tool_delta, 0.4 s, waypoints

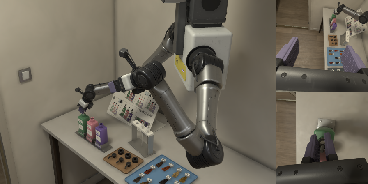R -350 1123 1881, -38 90 23, 51 0 86, 15. L -45 534 1086, -52 51 69, 79 -3 62, 94. Base. Camera 1313, 0 46 89, 100 -1 0

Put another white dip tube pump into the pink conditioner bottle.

R500500500500500500521 B500500500
